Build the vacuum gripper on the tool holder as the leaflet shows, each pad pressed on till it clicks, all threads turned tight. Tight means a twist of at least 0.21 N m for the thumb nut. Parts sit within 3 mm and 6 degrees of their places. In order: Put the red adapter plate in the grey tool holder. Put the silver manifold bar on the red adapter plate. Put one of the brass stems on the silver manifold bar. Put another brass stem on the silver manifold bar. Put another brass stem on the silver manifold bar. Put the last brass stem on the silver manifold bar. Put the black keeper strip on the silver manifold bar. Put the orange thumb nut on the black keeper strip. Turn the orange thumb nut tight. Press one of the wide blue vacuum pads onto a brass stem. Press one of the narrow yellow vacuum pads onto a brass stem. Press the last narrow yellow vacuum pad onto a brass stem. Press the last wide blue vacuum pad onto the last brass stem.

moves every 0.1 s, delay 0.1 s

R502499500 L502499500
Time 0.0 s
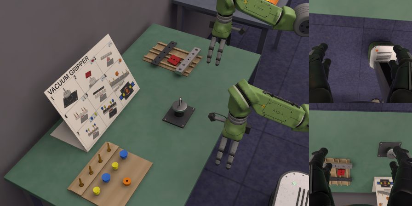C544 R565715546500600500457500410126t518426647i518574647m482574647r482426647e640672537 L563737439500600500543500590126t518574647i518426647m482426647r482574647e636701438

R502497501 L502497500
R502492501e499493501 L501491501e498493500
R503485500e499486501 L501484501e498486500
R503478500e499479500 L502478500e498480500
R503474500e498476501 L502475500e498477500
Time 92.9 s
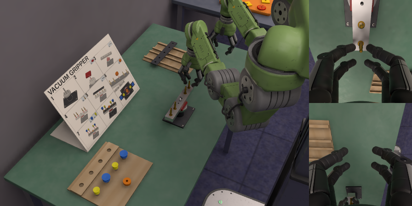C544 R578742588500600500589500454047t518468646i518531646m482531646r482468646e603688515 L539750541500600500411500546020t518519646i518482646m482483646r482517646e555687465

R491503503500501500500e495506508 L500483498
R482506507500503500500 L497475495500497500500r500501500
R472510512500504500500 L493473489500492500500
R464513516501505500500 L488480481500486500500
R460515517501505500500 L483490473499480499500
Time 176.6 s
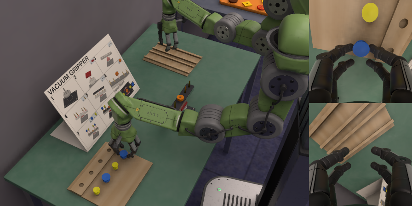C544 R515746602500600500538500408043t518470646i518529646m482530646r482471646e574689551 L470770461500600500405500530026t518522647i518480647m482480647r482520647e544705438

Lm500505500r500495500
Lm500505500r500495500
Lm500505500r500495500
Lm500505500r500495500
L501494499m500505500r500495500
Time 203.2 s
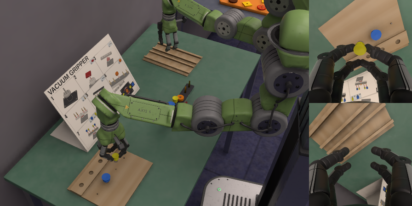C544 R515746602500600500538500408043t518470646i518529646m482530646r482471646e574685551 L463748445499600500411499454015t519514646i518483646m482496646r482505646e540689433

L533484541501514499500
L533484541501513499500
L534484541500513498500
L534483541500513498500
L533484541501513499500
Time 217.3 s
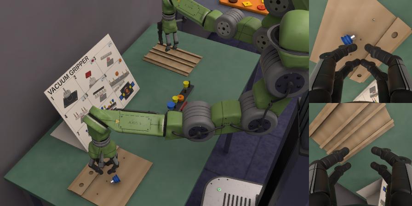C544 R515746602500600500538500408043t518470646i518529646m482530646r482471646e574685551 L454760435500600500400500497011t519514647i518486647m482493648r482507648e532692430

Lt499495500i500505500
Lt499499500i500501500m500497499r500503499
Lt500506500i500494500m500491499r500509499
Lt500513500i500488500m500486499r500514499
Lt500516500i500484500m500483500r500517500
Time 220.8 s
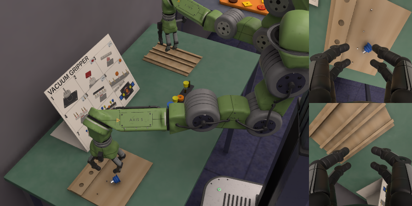C544 R515746602500600500538500408043t518470646i518529646m482530646r482471646e574685551 L457754434501600508599500489044t518530647i518470647m482471646r482530647e533677427

L502499499501460500500
L503500498501461500500
L503499499501461501500
L504499499502461502500
L505500498504461504500
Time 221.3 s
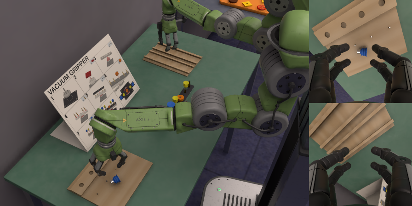C544 R515746602500600500538500408043t518470646i518529646m482530646r482471646e574685551 L458754433494599508580500560044t518530647i518470647m482471646r482530647e537676427

L506500497505462507500
L507500497506463511500
L508501498506464514500
L509501498504464515500
L508501498502464517500
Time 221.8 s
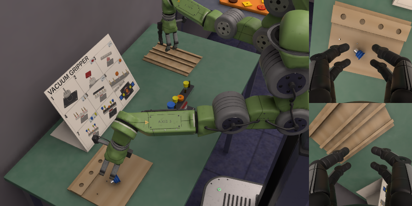C544 R515746602500600500538500408043t518470646i518529646m482530646r482471646e574685551 L460754432473596508528500596044t518530647i518470647m482471646r482530647e553679426

L507502498499466520500
L506503499496470523500
L505503500494477526500
L503503501491484528500
L502503501491490524500
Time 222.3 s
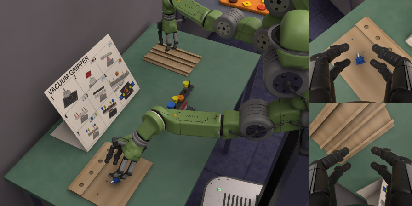C544 R515746602500600500538500408043t518470646i518529646m482530646r482471646e574685551 L463755430437575478467500594044t518530647i518470647m482471646r482530647e574689428

L502502502493494518500
L501501501496497510500
hold
hold
hold
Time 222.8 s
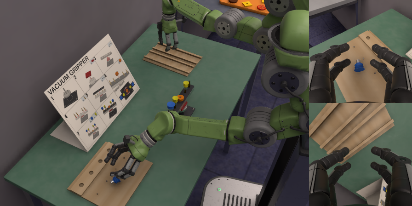C544 R515746602500600500538500408043t518470646i518529646m482530646r482471646e574685551 L462755431425557467459499591044t518530647i518470647m482471646r482530647e579696427

hold
hold
L501500498
hold
L501500499
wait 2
L501508499500499500500
L500517498500498500500
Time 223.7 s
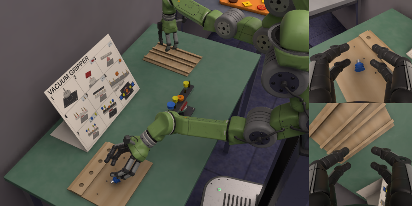C544 R515746602500600500538500408043t518470646i518529646m482530646r482471646e574685551 L463755431425557467459500591044t518530647i518470647m482471646r482530647e579696427

L500523498500498500500
L500525498500498500500
L500522499
L501515499
L502508499
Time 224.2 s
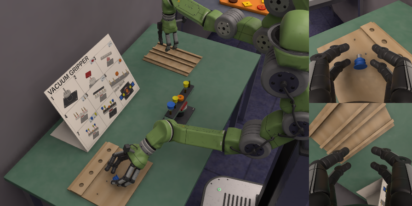C544 R515747602500600500538500408043t518470646i518529646m482530646r482471646e574685551 L462767430426557464456500590044t518530647i518470647m482471646r482530647e579711427

hold
hold
hold
Lt500497500i500503500m500502500r500497500
Lt500495500i500505500m500505500r500495500
Lt500495500i500505500
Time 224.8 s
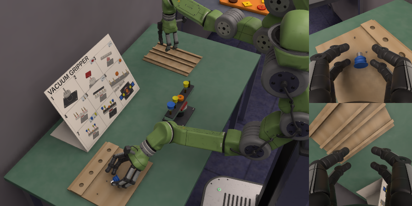C544 R515746602500600500538500408043t518470646i518529646m482530646r482471646e574685551 L462769430426557464457500590043t518529647i518470647m482471646r482530647e579713427

Lt500495500i500505500m500505500r500495500
Lt500495500i500505500m500504500r500495500
Lt500495500i500505500m500504500r500495500
Lt500495500i500505500m500504500r500495500
Lt500495500i500505500m500504500r500499500
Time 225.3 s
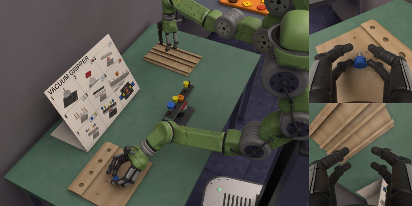C544 R515746602500600500538500408043t518470646i518529646m482530646r482471646e574685551 L462769430426557464457500590027t518521647i518478647m482478646r482522647e579713427

Lt500495500i500505500m500499500r500501500
Lt500495500i500505500m500499500
Lt500495500i500505500
Lt500495500i500505500r500499500
Lt500495500i500505500
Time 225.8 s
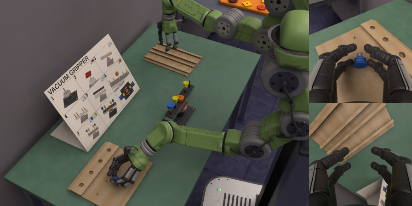C544 R515746602500600500538500408043t518470646i518529646m482530646r482471646e574685551 L462769430426557464457500590011t518513647i518485647m482477647r482523647e579713427

Lt500495500i500505500
Lt500495500i500505500
Lt500496500i500506500
Lt500499499i500503499m500503499r500496499
Lt500495497i500508496m500510497r500490497
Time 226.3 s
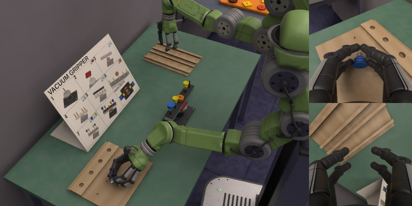C544 R515746602500600500538500408043t518470646i518529646m482530646r482471646e574685551 L462769430426557464457500590000t518506647i518492647m482477647r482522647e579713427

Lt500497498i500504497m500506498r500494498
Lm500505499
hold
hold
Lt500498499
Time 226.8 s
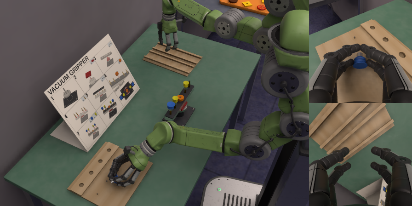C544 R515746602500600500538500408043t518470646i518529646m482530646r482471646e574685551 L462769430426557464457500590000t518506646i518493646m482479646r482521646e579713427

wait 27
L501498499
L501491499501502499500
L500484499502504497500
L500478498502505496500
L501476498502506495500
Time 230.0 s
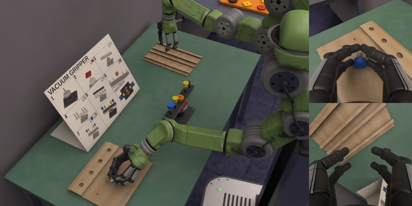C544 R515747602500600500538500408043t518470646i518529646m482530646r482471646e574685551 L462766430426559466458500591000t518506646i518493646m482479646r482520646e580712427

L500479499502505495500
L500484499502504496500
L500491499
hold
hold
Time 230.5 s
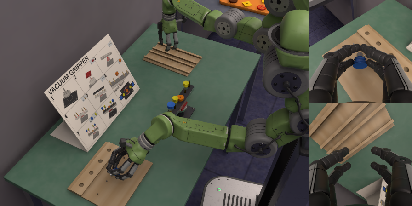C544 R515746602500600500538500408043t518470646i518529646m482530646r482471646e574685551 L462756430429566475467500594000t518506646i518493646m482479646r482520646e581708426

hold
hold
hold
hold
hold
hold
Li500503499
hold
hold
hold
hold
hold
hold
hold
hold
Li500504498
hold
hold
hold
hold
hold
Li500503499
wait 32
L501499499502505494500
L501498499504510487500
L501496500504516480500
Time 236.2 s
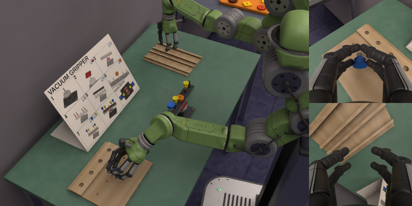C544 R515746602500600500538500408043t518470646i518529646m482530646r482471646e574685551 L462756430431568478469500595000t518506646i518492646m482479646r482520646e581708426

L501495502504521475500
L501494504503527475500
L502495506501531477500
L503497508499535483500
L505498510498537489500
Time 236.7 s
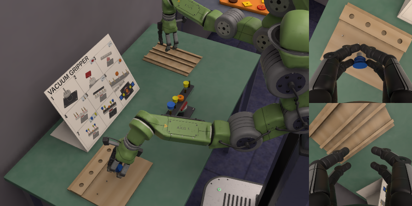C544 R515746602500600500538500408043t518470646i518529646m482530646r482471646e574685551 L463755433461592504512501599000t518506646i518492646m482479646r482520646e565700427

L506499510497538493500
L506499511497538494500
L506500512496539494500
L506500512496539495500
L505499513495538496500
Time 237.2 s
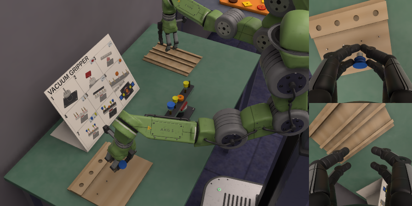C544 R515746602500600500538500408043t518470646i518529646m482530646r482471646e574685551 L467755439484597518575500567000t518506646i518492646m482479646r482520646e554697426

L505499513494538497500
L506500513494538498500
L507499512494538499500
L507499512494538500500
L507499513494538501500
